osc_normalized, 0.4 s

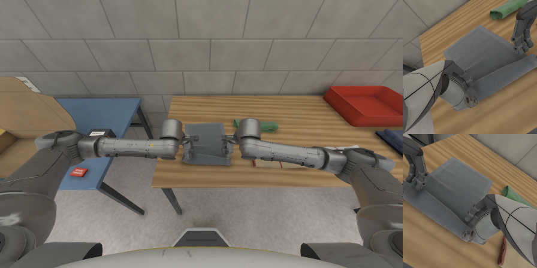R 504 -126 63, -31 12 -94, 95 7 -30, 27, tips 15 29 135, 25 72 136, 6 72 135, -11 73 132. L 504 60 61, -31 -12 -94, -95 8 30, 26, tips 15 -29 134, 25 -72 135, 7 -71 135, -11 -72 131. Base. Head 0 49. Camera 134 0 644, 66 0 -75, 0 -100 0

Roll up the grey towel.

[-0.089, -0.001, -0.006, 0.014, -0.372, -0.044, 0.48, 0.000, 0.000, 0.000, 0.000, 0.000, 0.000, 0.000, 0.000, 0.000, 0.000, 0.000, 0.000, -0.089, -0.001, -0.004, -0.020, -0.372, 0.046, 0.53, 0.000, 0.000, 0.000, 0.000, 0.000, 0.000, 0.000, 0.000, 0.000, 0.000, 0.000, 0.000, 0.000, 0.000, 0.000, 0.000, 0.000]
